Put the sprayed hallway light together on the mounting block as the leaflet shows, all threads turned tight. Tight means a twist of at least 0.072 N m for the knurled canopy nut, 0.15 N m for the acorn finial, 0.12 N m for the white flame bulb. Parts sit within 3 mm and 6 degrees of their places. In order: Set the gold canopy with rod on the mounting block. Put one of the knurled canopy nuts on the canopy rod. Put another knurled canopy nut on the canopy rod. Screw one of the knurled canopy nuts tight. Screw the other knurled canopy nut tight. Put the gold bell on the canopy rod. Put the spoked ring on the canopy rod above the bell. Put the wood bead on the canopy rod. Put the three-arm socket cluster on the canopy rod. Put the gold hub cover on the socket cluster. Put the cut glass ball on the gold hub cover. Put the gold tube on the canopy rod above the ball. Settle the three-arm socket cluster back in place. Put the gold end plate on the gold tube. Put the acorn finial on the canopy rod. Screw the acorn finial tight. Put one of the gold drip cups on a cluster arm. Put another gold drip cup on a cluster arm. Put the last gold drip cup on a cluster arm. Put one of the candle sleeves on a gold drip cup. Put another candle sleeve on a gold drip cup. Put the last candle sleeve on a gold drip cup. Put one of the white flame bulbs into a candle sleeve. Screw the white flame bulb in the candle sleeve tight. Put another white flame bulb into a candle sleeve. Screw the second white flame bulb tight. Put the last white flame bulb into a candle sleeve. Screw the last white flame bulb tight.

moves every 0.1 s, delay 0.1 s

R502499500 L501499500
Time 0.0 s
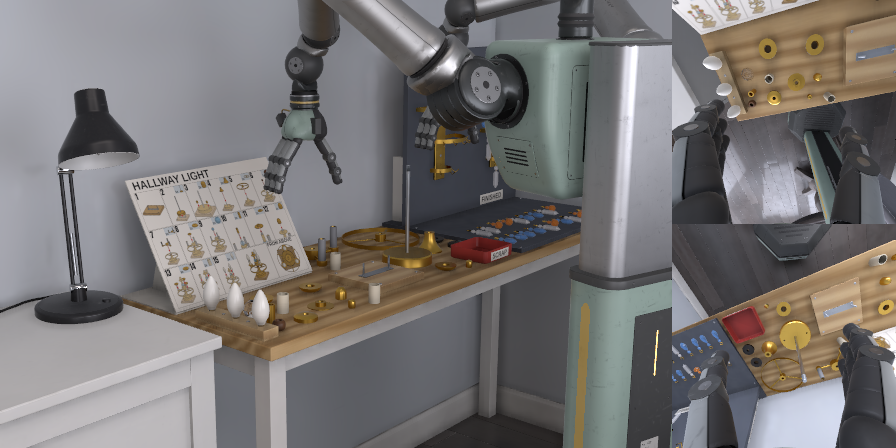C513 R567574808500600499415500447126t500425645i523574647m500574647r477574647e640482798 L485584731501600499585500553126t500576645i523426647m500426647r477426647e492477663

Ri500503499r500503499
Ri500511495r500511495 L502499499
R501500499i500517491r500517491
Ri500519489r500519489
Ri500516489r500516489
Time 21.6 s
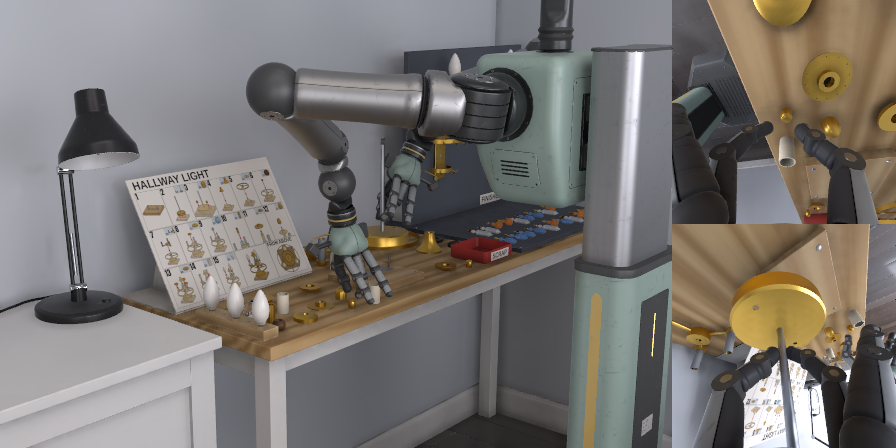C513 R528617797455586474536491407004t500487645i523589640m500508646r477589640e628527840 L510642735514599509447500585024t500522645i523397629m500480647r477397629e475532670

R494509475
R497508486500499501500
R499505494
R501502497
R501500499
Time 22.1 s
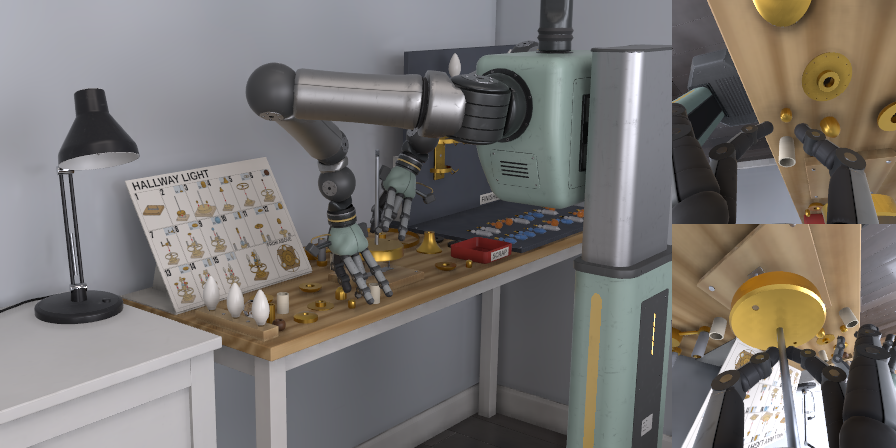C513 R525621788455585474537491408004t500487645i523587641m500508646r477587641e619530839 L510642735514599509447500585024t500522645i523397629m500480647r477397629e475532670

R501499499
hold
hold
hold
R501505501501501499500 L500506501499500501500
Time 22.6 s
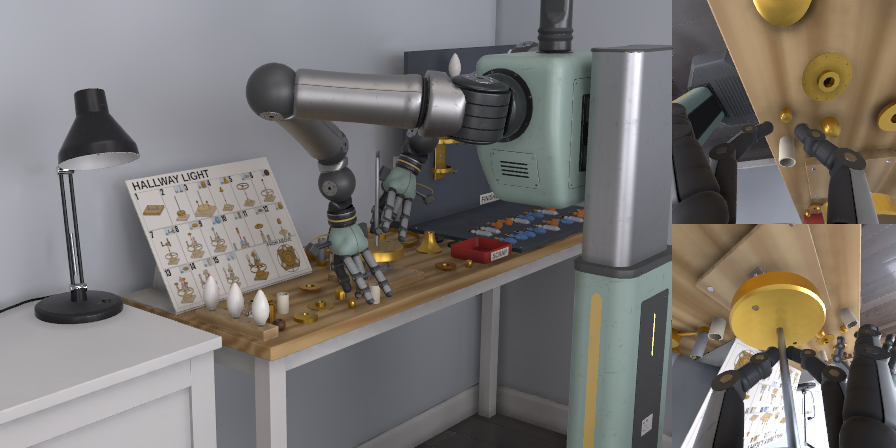C513 R525621787455585474537491408004t500487645i523587641m500508646r477587641e619530839 L510642735514599509447500585024t500522645i523397629m500480647r477397629e475533670

R500512501502502499500 L500513501e500504512
R500513500 L500515501
R501511500 L501512500
R502507499 L501507499
R502503499 L501503499
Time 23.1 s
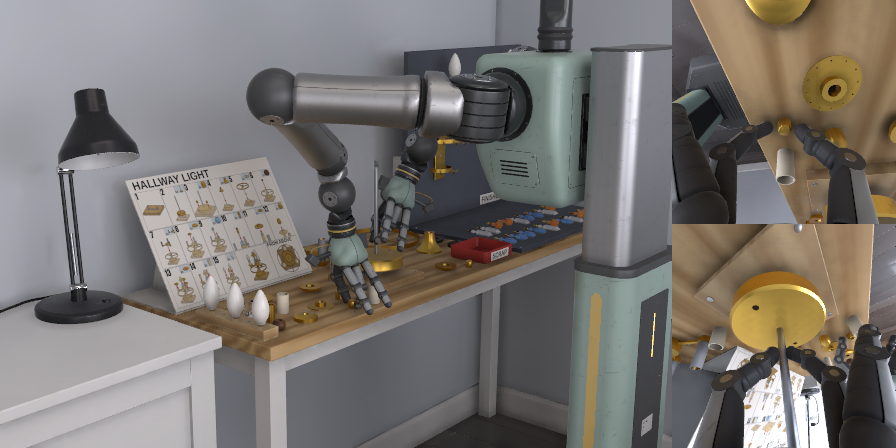C513 R525628788455586476535492407004t500487645i523587641m500508646r477587641e616533839 L509649736514599508447500585024t500522645i523397629m500480647r477397629e474535673

hold
R501499500
hold
hold
Lt500501501
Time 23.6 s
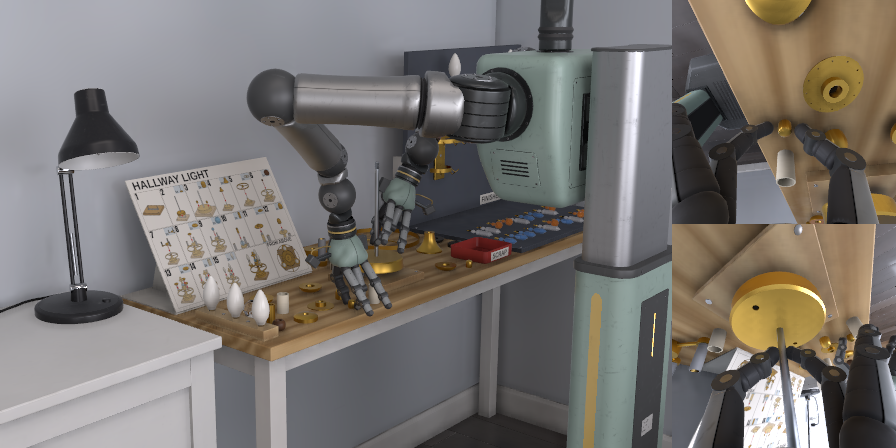C513 R525628788455586476535492407004t500487645i523587641m500508646r477587641e616534839 L509649735514599508447500585024t500522645i523397629m500480646r477397629e474535673

hold
hold
Lm500499501
R501500500500501499500
hold
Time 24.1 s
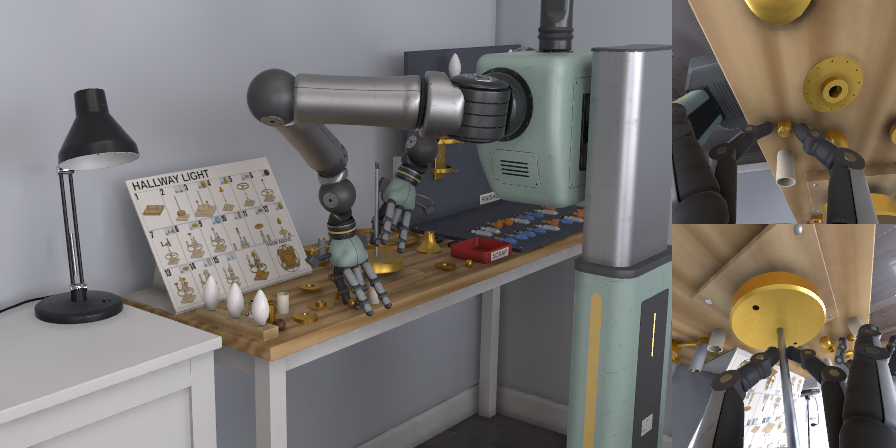C513 R525628788456586476535492407004t500487645i523587641m500508646r477587641e616534839 L509649735514599508447500585024t500521645i523397629m500480647r477397629e474535673

R501501499500500500500
R501502499 Lt500502500m500498500
R501503500
R500503500
R501503499
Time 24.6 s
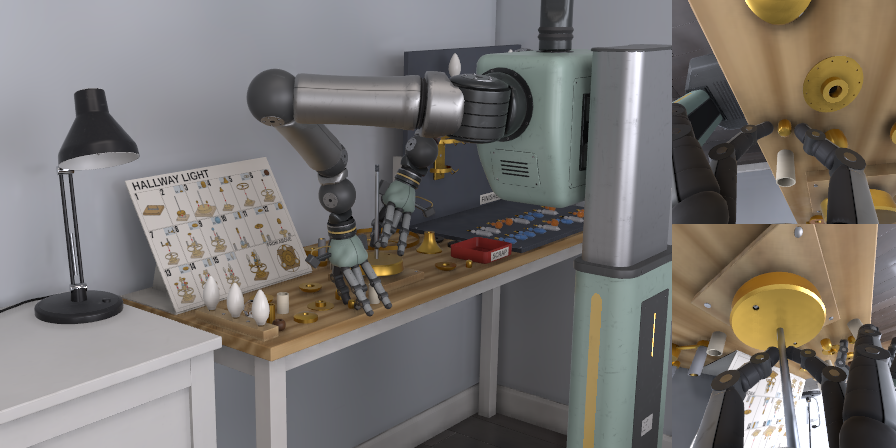C513 R525630788456586476535492407004t500487645i523587641m500508646r477587641e616535839 L509649736514599508447500585024t500522645i523397629m500480646r477397629e474535673

R501503499 Lt500502501
R501503499
R501503500 Lm500498501
R501503500
R501502499
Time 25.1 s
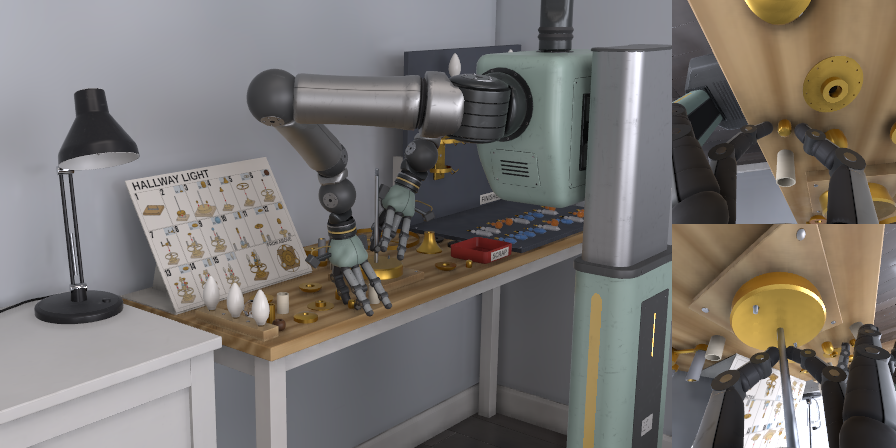C513 R525632788455586476535492407004t500487645i523587641m500508646r477587641e615536839 L509649735514599508447500585025t500522645i523397629m500480646r477397629e474535673

R501498499 L501499500t500502501
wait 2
L501500499t500501500m500500501
Lm500501500
hold
Rt500507497m500489495 Lt500496500m500503500
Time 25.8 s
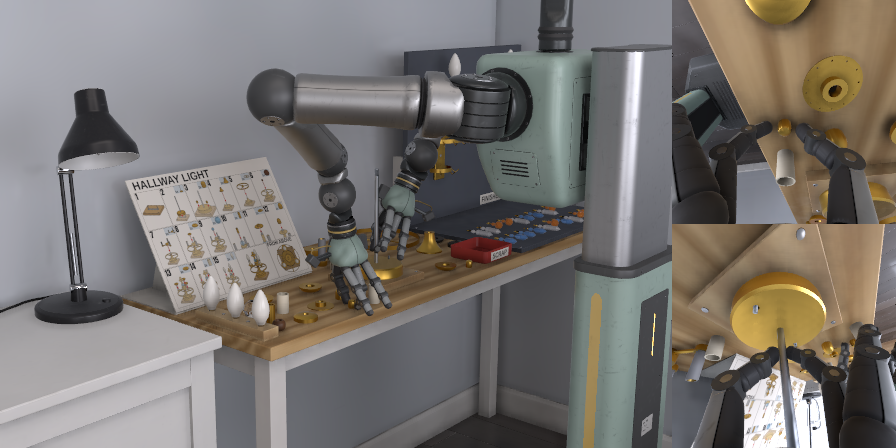C513 R525632788456586476535492407004t500487645i523587641m500508646r477587641e615536838 L510648735514599508447500585026t500523645i523397629m500479647r477397629e474535673

Rt500501499m500498499 Lt500494500m500506500
Rt500499500i500501500m500501500r500501500 L500499500
Lt500494500m500506500
R505497501t500499500 Lt500494500m500506500
R513493504t500499500m500500499 Lt500497499m500503499
R522491508t500496500i500499501m500504500r500499501 Lt500495498i500502502m500508497r500502502
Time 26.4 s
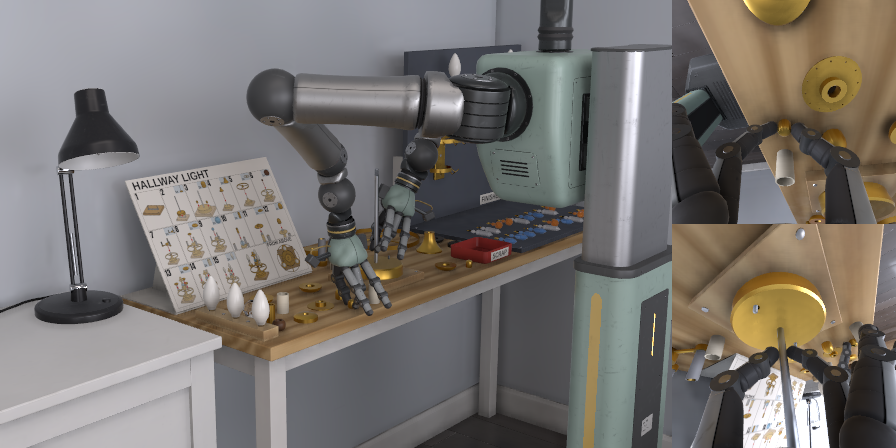C513 R526631788456586476535492407008t500485645i523588641m500511647r477588641e618536839 L509648736514599508447500585013t500516646i523397629m500486648r477397629e474535673

R530489511501498499500t500492500i500507496m500509500r500507496 L502500499t500492496i500505505m500514494r500505505
R538492515502495497500i500510493m500509500r500510493 Lt500490496i500506505m500515493r500506505
R544502520504489494500t500496500i500506495r500506495e529490503 Lt500491497i500507505m500513495r500507505
R548512523506484492500i500504496r500504496e524490502 Lt500495498i500506505m500509497r500506505
R550515525508482491500i500504496r500504496 Lt500496499i500507505m500507498r500507505
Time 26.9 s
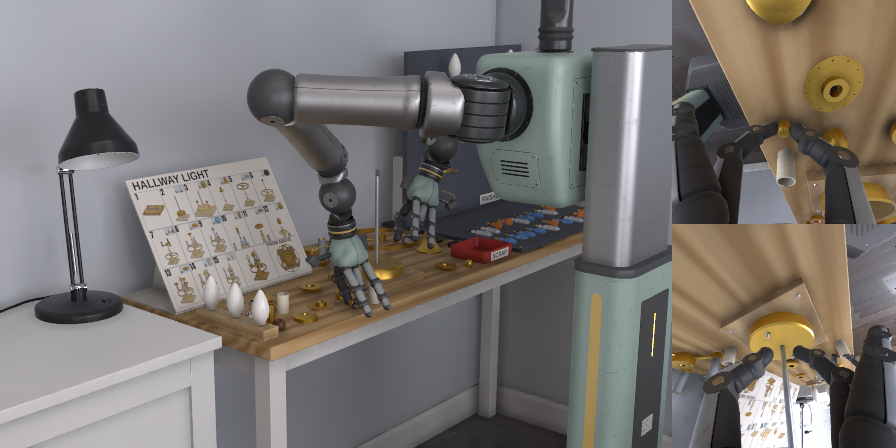C513 R542629795461589476542494410023t500478645i523594636m500519646r477594636e632532841 L510649735514599508447500585010t500515645i523404634m500487646r477404634e474535673

R553516526509482491500m500501500 Li500507504r500507504
R553515525509482491500e525507501 Li500502501r500502501
R550514523509483492500e523511500 Lt500495498i500502501m500508497r500502501
R544513520508485494500e522513499 Li500503502r500503502
R534510515507488496500i500505496r500505496
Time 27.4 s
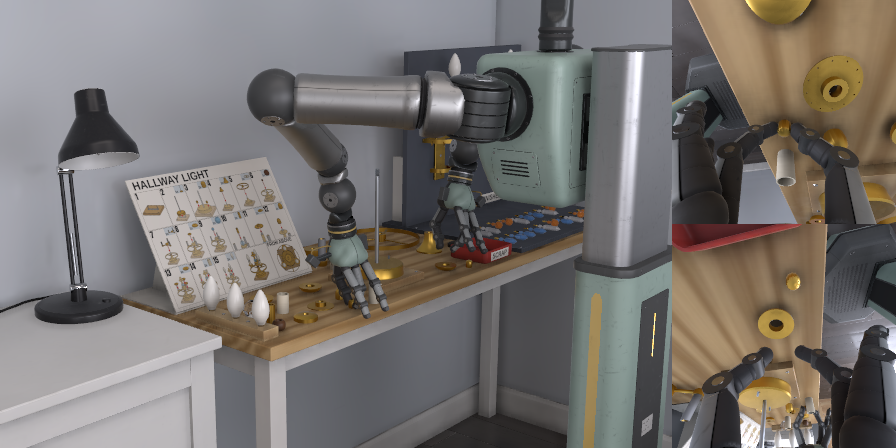C513 R572638810484597482571498430025t500478645i523594637m500520646r477594637e649534841 L510648736514599508447500585011t500516645i523411639m500487647r477411639e474535673

R523506510505492497500
R515504506504495498500 Lt500496499i500501500r500501500
R508502503i500504497r500504497
R504501501501499499500i500504497r500504497
Ri500504497r500504497
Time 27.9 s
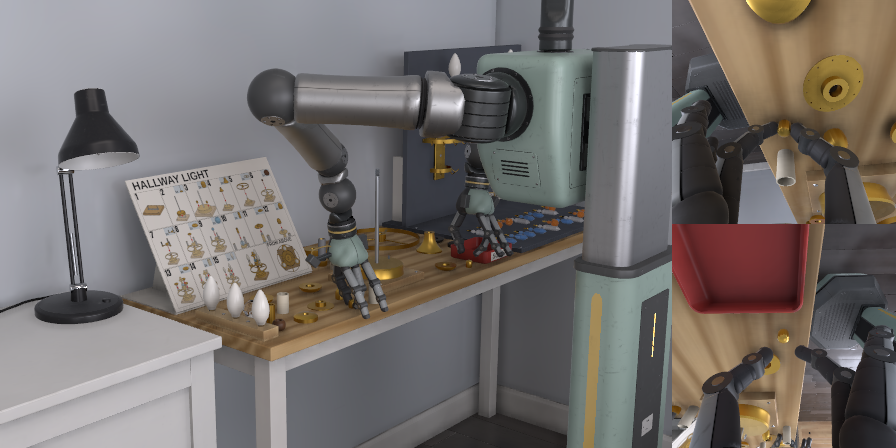C513 R582641814489598487578500438025t500478645i523596635m500520646r477596635e653535841 L510648736514599508447500585011t500516645i523414641m500487647r477414641e474535673

Ri500504496r500504496
Ri500504496r500504496
hold
hold
L500490500
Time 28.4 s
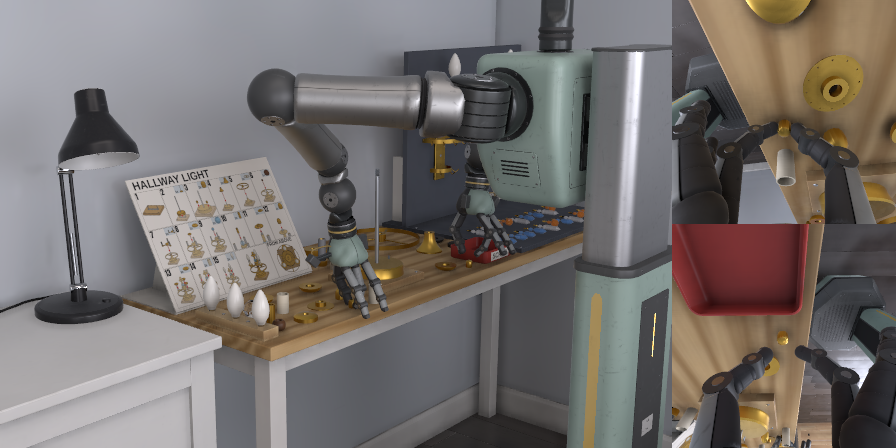C513 R582641814490599487579500438025t500478645i523602629m500520646r477602629e652535841 L510648736514599508447500585011t500516645i523414641m500487647r477414641e474535673

L501480504500499500500
L503476515500497500500
L506475528500494500500
R501499500 L508474540500492500500
L509475549501490500500e508487539
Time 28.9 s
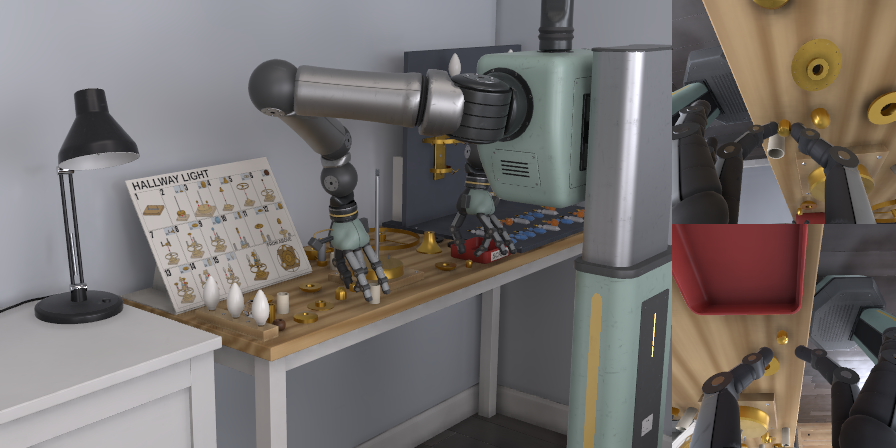C513 R582641814490599487579500438025t500478645i523603629m500520646r477603629e652535841 L511638744513599509442500581011t500516645i523414641m500487647r477414641e476529680

L511479554501490500500
L511486554500490500500
L510492549500491499500
L507498540501492500500
L505502527501495500500
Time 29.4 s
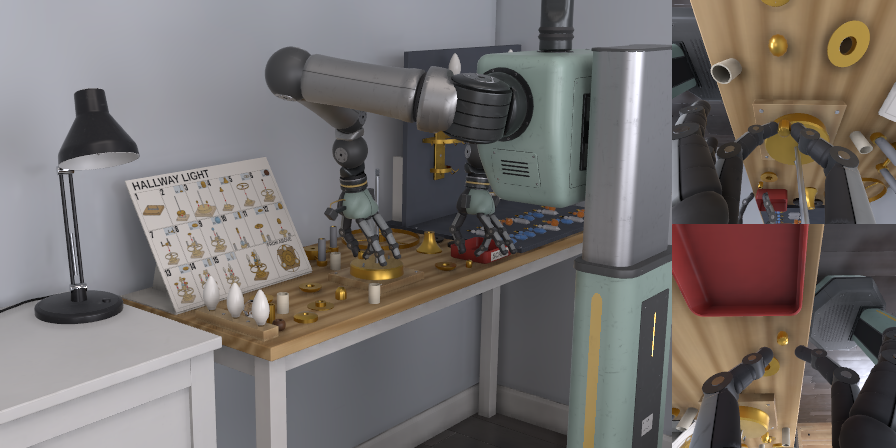C513 R582641814490599487579500438025t500478645i523603629m500520646r477603629e652535841 L516630772512599511428501570011t500516645i523414641m500487647r477414641e483528703

L503505514501497500500
L501504506
L501502502
hold
L500500499
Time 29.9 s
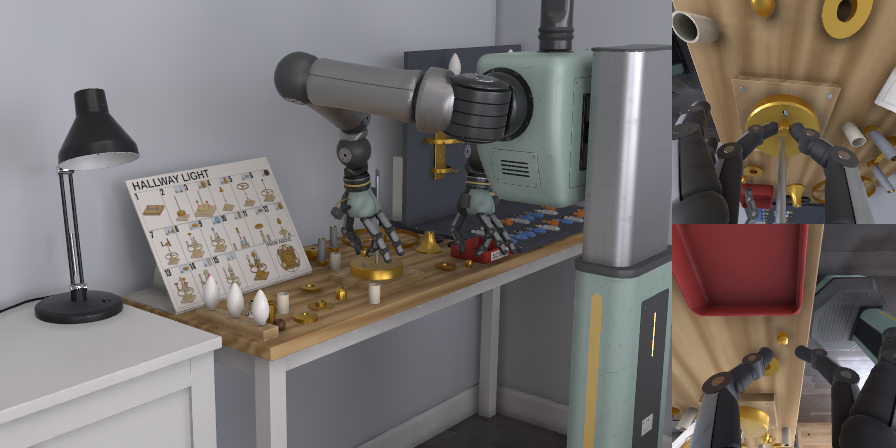C513 R582641814490599487579500438025t500478645i523603629m500520646r477603629e653535841 L517632779511599512425500567011t500516645i523414641m500487647r477414641e484530707

hold
hold
hold
R500506499 L499505499
R500513499 L498511498
R500515499 L499512498
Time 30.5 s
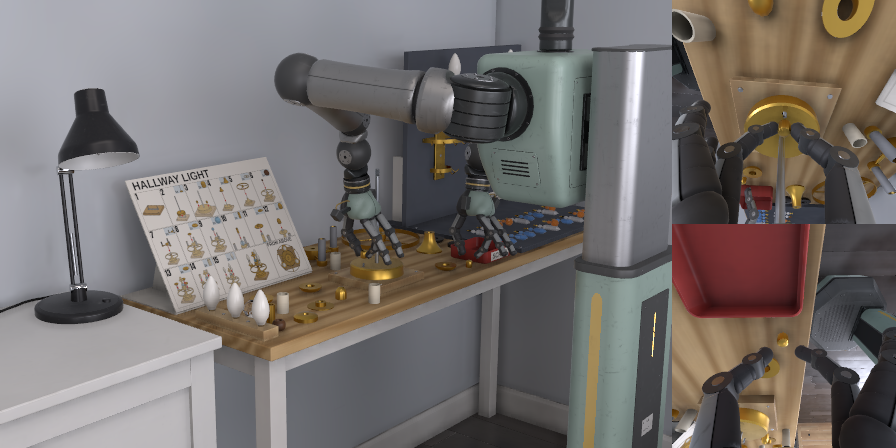C513 R582644814490599487578500438025t500478645i523603629m500520646r477603629e652536841 L517635779511599513426500567011t500516645i523414641m500487647r477414641e484531707

R500511499501500500500 L499509499
R500507499e498509501 L500505499
R500503499e500510501
hold
R500499499
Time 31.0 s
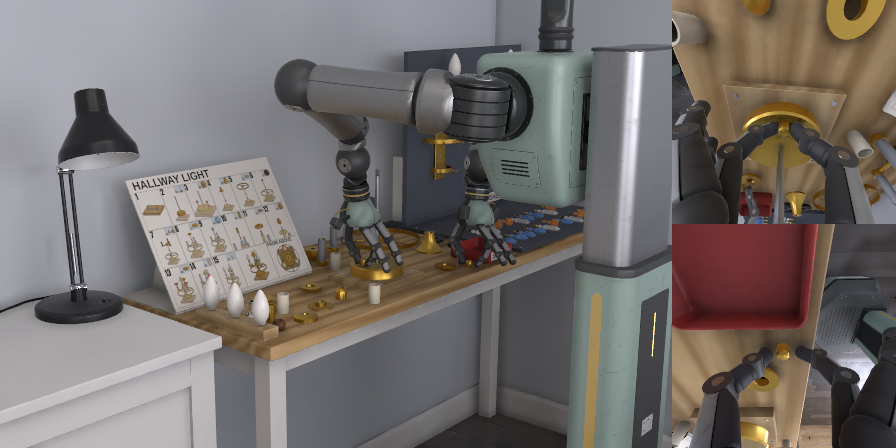C513 R582648815490599487578500438025t500478645i523603629m500520646r477603629e651540841 L517638779511599512426500567011t500516645i523414641m500487647r477414641e484533708

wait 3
R500500499t500503500m500497500
R501501499t500505500m500493500
Rt500505500m500495500
Rt500505500m500495500
R500499499t500505500m500495500
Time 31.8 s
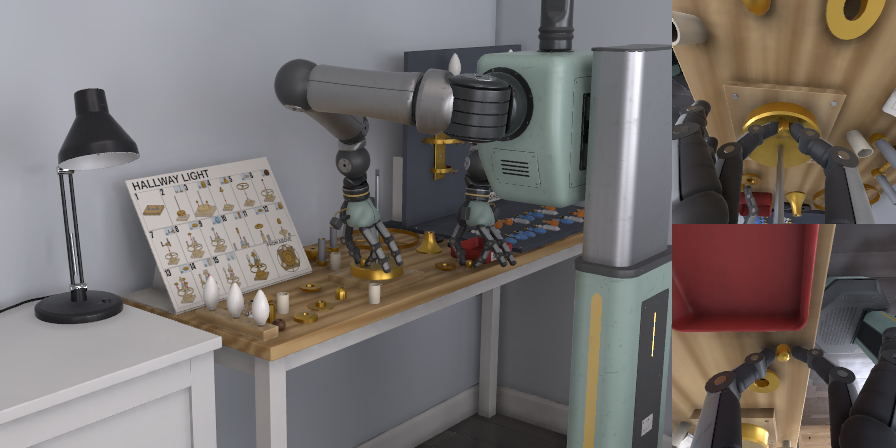C513 R582648815490599488578500438016t500482645i523603629m500515646r477603629e651540841 L517638779511599513426500567011t500516645i523414641m500487647r477414641e484533707

Rt500505500
Rt500502499i500499501m500496498r500499501
Rt500505497i500496503m500491495r500496503
Rt500509496i500494505m500485493r500494505
Ri500494505m500487494r500494505
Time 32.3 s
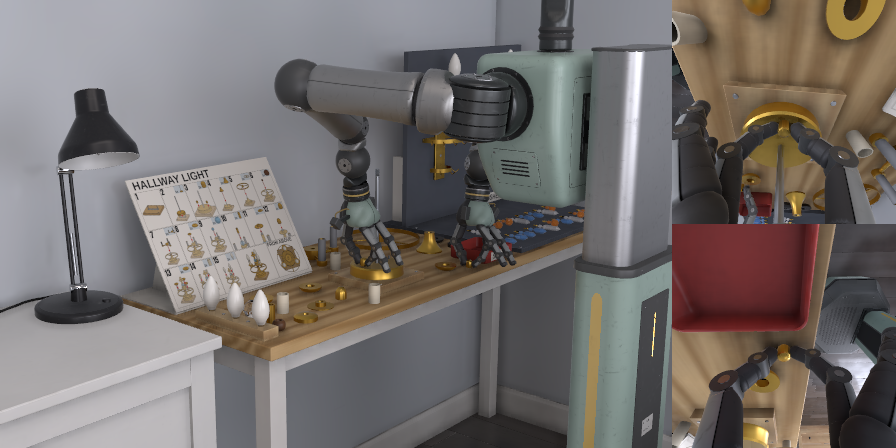C513 R582648815490599487578500438011t500484645i523600631m500513646r477600631e651540841 L517638779511599513426500567011t500516645i523414641m500487647r477414641e484533707

Rt500506498i500494505m500491497r500494505
Rt500503499i500494505m500495499r500494505
R500497499i500493504r500493504
R498489498i500493504m500494498r500493504
R493480496i500495503r500495503
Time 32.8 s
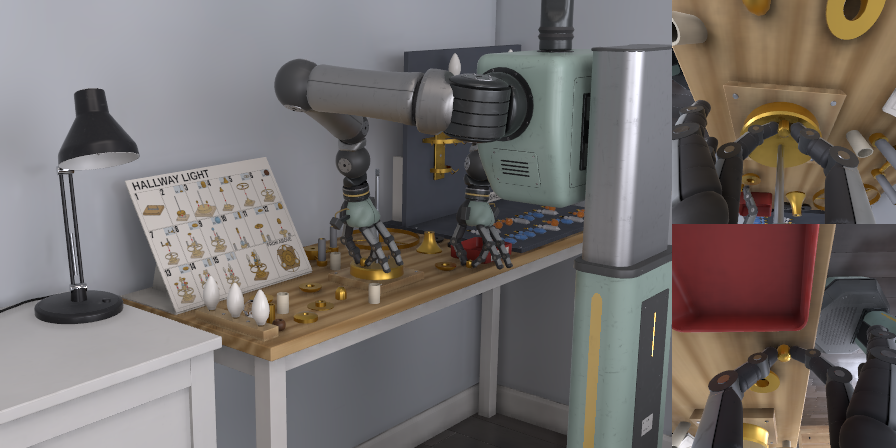C513 R582648815490599487578500438012t500484645i523590638m500514647r477590638e652540841 L517638779511599513426500567011t500516645i523414641m500487647r477414641e484533707

R478479491500501500500
R462483485500502500500
R449484480500502500500 Lt500494498
R443484477500502500500e438491496 Lt500495498i500501501m500507497r500501501
R440483476500502500500e437490492
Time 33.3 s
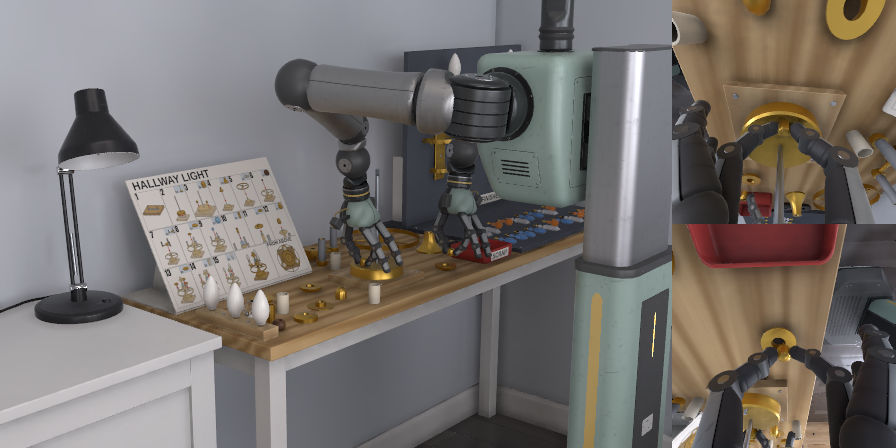C513 R567639809490599487577500436012t500484645i523587640m500514646r477587640e637537842 L517638779511599513426500567011t500516645i523414641m500487647r477414641e484533707

R440482477500502500500e439492487 Li500500501r500500501
R446484478500502500500e448494486 Lt500495498i500501500m500509497r500501500
R456488482500502501500e458496485 Lt500496498m500508497
R470494487 Lt500495498i500500499r500500499
R483500492500501501500 Lt500494498i500501500m500510496r500501500
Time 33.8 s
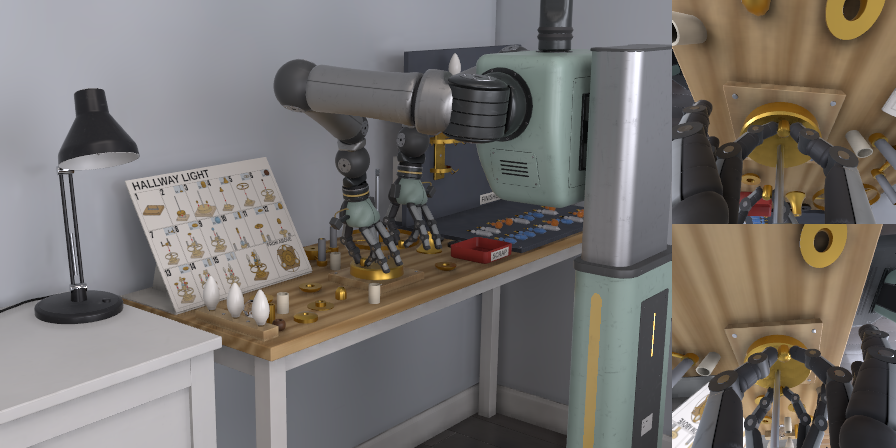C513 R536631798489599488575500433012t500484645i523587640m500514646r477587640e605532834 L517638779511599513426500567011t500515645i523416642m500486647r477416642e484533708

R492502496 Li500503502m500512496r500503502
R496501498 Lt500492497m500513495
Li500504502m500514494r500504502
Lt500490496i500504502m500515493r500504502
hold
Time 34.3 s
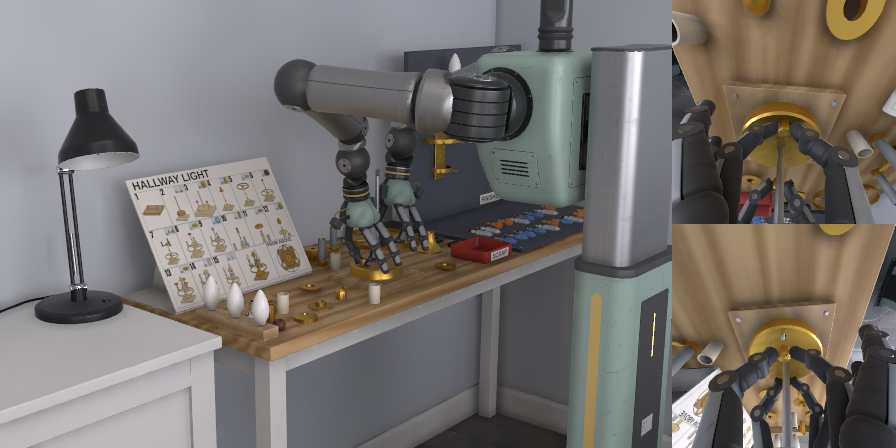C513 R532632796489599488574500433012t500484645i523587640m500514646r477587640e603533833 L517638779511599513425500567010t500515645i523420644m500487646r477420644e484533707

Li500502501m500515494r500502501
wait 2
R501504500
R501509501
R501510501
R501507500
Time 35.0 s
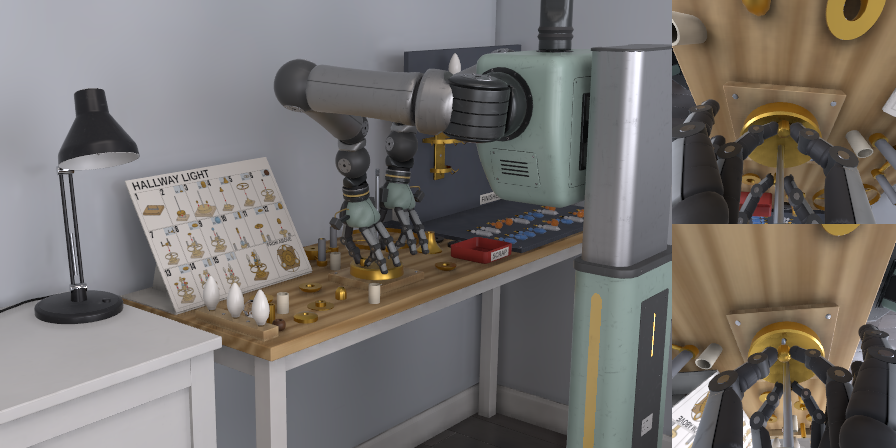C513 R532635797489599488574500433012t500484645i523587640m500514646r477587640e603535834 L517638779511599513425500567010t500515645i523421645m500487647r477421645e484533708

R501505499
R501504499
R500503499
hold
hold
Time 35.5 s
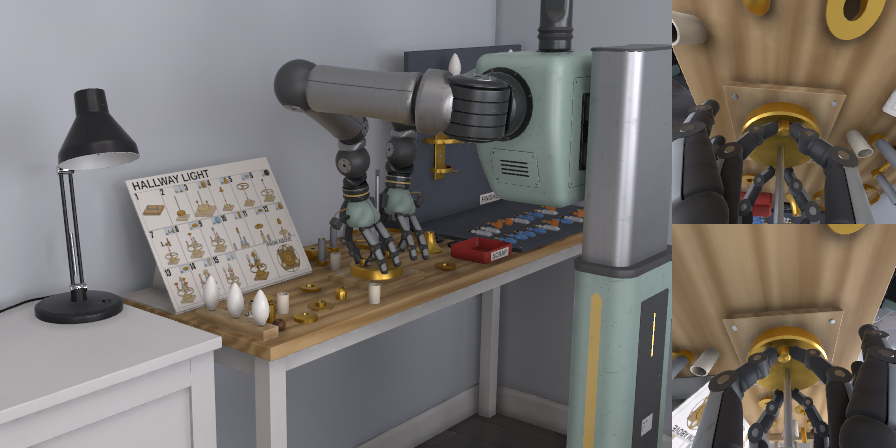C513 R532637797489599488574500433012t500484645i523587640m500513646r477587640e602536833 L517638779511599513426500567010t500515645i523421645m500487647r477421645e484533708

hold
R501500499500504499500 L501500499500503501500
R501501499499510499500 L500501499501510501500e502495503
R501501499498521498500 L500501499503524503500t500492497i500501501m500513495r500501501
R501500499496531496500 L500501499504536505500t500493497m500511495
R501500499496537495500 L500500499504543506500t500492497m500513495
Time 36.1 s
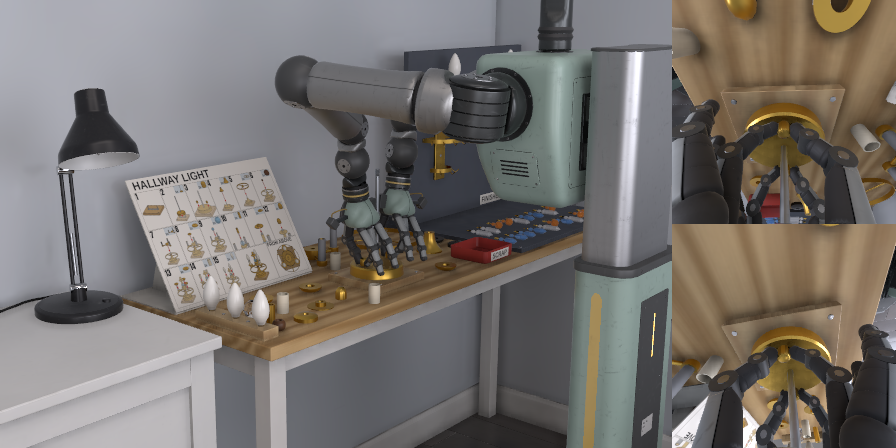C513 R533637797489599488557497418012t500484645i523587640m500513646r477587640e603539834 L517638779511599513444496583010t500515645i523422645m500487647r477422645e485530709

R501500499496535496500t500505498i500498501m500493497r500498501e500506501 L500500499505543506500t500491496m500514494
R501500499498522498500i500496502m500491496r500496502 L500500499505544506500t500490496
R500499499499508499500t500506498i500494503m500490496r500494503 L500501499505540506500
R500499499t500505499i500494503m500491497r500494503 L500500499503525504500
Rt500503499i500498501m500495498r500498501
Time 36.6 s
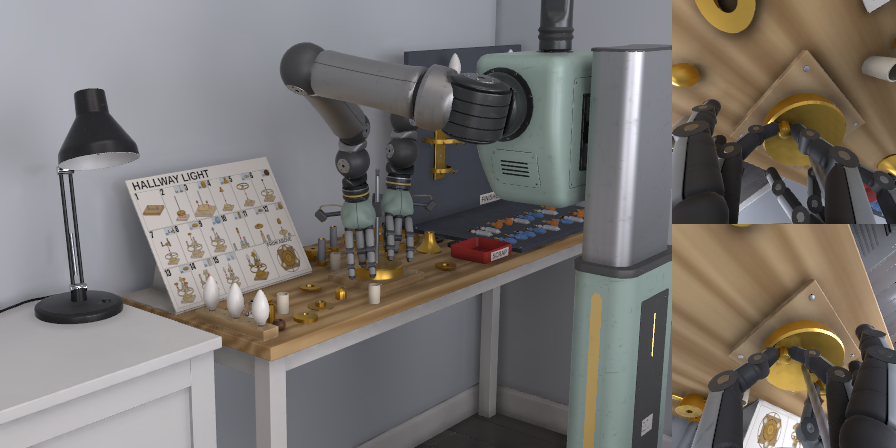C513 R533638797489599488520490402010t500485644i523583643m500513646r477583643e603541834 L517638779511599513517486597010t500516645i523422645m500488646r477422645e488524711

Ri500502499r500502499
Ri500504498m500494498r500504498 Lt500491497m500512496
Rt500502499i500503499m500495498r500503499 Lt500493497m500510497
R499498498501498501500t500501500i500499500m500498500r500499500 L501499499500498499500t500497499m500503499
R498497498501493501500t500499500i500497501m500501500r500497501 L501499499500493499500t500500499m500499500
R499497498503474503500i500497501r500497501 L501499499498475497500t500501500e499506500
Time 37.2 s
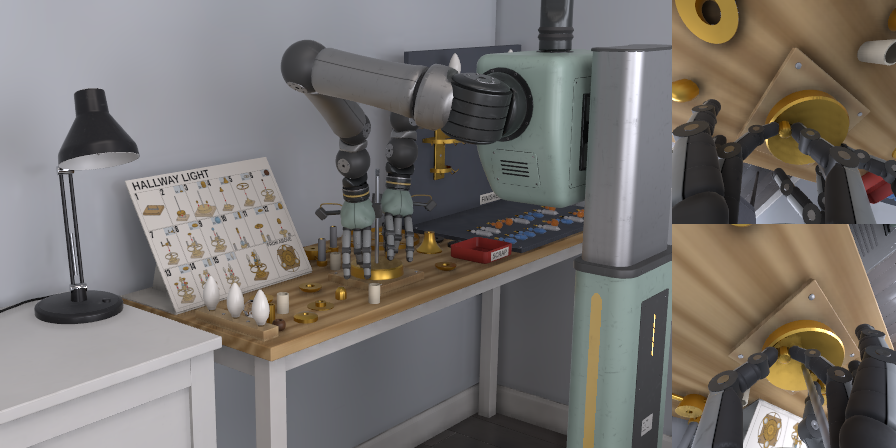C513 R533638797489599488521491403012t500484645i523584642m500513646r477584642e603540834 L517638779511599512519486597011t500516645i523422645m500488646r477422645e487524711

R499498499505455505500m500501500 L501499499495456494500
R501499499506446506500t500499500m500501500 L501499499494446492500t500501500m500499500
R501499499506446506500t500498500m500503500 L501499499495446493500t500503500m500497500
R501499499506446506500t500497500e495486497 L501499499495446493500e497515497
R501499500506445507500t500498499 L501499499494445493500
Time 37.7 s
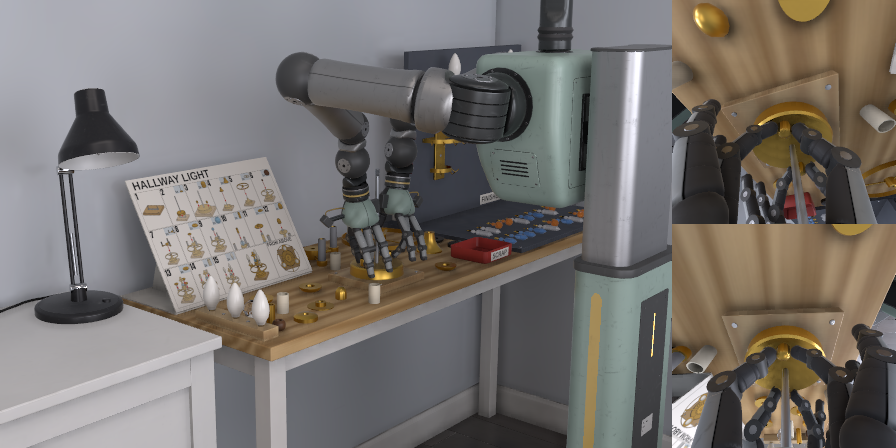C513 R532637797489599488588504453017t500482645i523581643m500516647r477581643e601534833 L517638779511599513438497578017t500519645i523422645m500484646r477422645e485532708

R501499500506445507500t500499500i500508496r500508496 L501499500494445493500i500488493r500488493
R501500500506450506500i500514492r500514492 L501500500495449493500i500486492m500499500r500486492
R500499500504468504500i500515491m500501500r500515491e495490496 L500499500497468496500i500486492m500499500r500486492
R501499499501488501500i500513491r500513491 L501499499499489498500i500488492m500499500r500488492
R501499499i500508494r500508494 Li500490493r500490493
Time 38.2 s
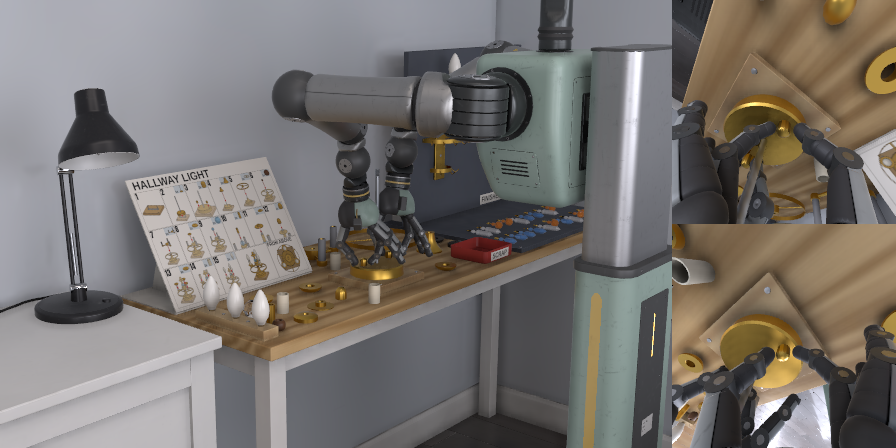C513 R532637797489599488595514529020t500480645i523593636m500518647r477593636e600529832 L517638779511599513401509511020t500520645i523410638m500483646r477410638e483538706

Ri500505496r500505496 Li500492494r500492494
hold
Li500498498r500498498
Rt500503500i500501499m500496500r500501499 Lt500496499i500498498m500503500r500498498
R501499499500501500500t500505500m500495500 L501500500500501501500t500494499m500504500
R501499499500502500500t500505500m500495500 L501500500500502501500t500494500m500504500
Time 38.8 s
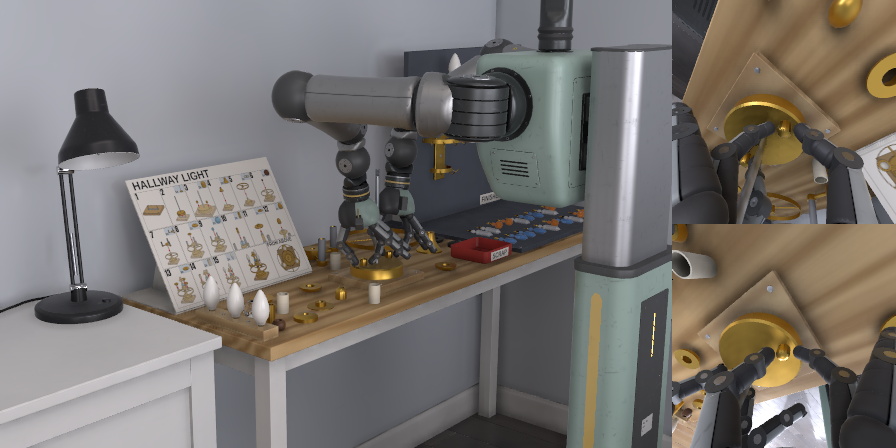C513 R532637797489599487594514531018t500481645i523602630m500517647r477602630e600528831 L517638779511599513401510510018t500519645i523400631m500483646r477400631e483538706

R501499499500503500500t500502499m500497499 L502499500500503500500t500497499i500498498m500503499r500498498
R501499499499515498500t500505498i500499501m500493497r500499501 L502499499502515502500t500495498i500500499m500508497r500500499
R501499499496535496500t500508496i500496504m500488494r500496504 L501500499504535505500t500492497i500504503m500513495r500504503e502489503
R501499499494550494500t500509496i500493506m500488494r500493506 L501499499505550507500t500491496i500506505r500506505
R501499499494554494500t500509497i500493506m500487495r500493506 L501499499505553507500t500491496i500505504m500512495r500505504
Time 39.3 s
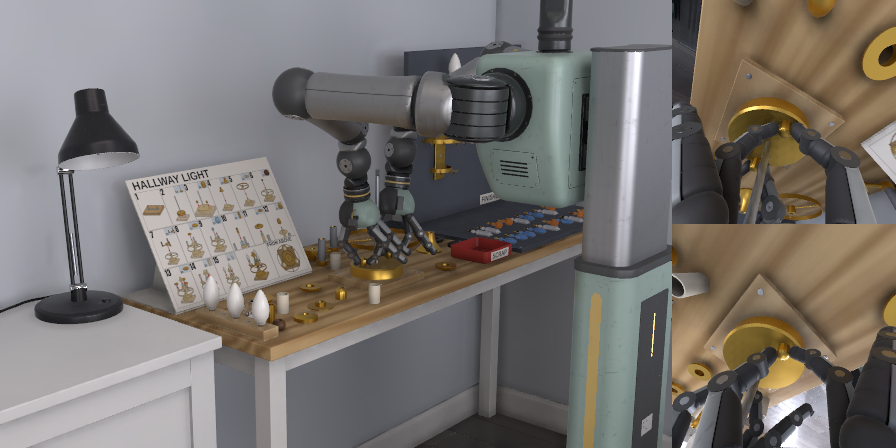C513 R532637797489599488599510494012t500484644i523599633m500513646r477599633e601533833 L517638779511599513411504545011t500516644i523405636m500487646r477405636e484534708

R501499499494555494500t500509497i500494505r500494505e501511502 L501499499506554507500i500503502r500503502e504485505
R501499499494555494500i500494504r500494504 L501498499506556507500t500491497i500503502r500503502
R501498499494555493500 L501498500506556507500m500511496
R501499499494555493500 L501499500506555507500i500503502r500503502e507484507
R501499499495543495500i500496503r500496503 L501499500505542506500
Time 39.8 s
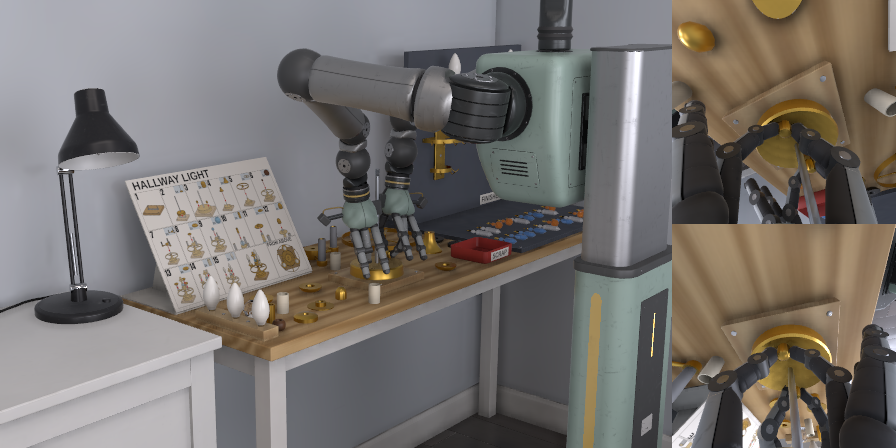C513 R532637797489599488547494412011t500484644i523589640m500513646r477589640e602539834 L517638779511599512492489599011t500516645i523410639m500488645r477410639e487525711

R501499499498520498500 L501499499503520503500
hold
R501499498500500500500i500501499r500501499
L501499500
R501499499500499500500t500504499i500501499m500493498r500501499 L501499500500499500500t500495498m500506498
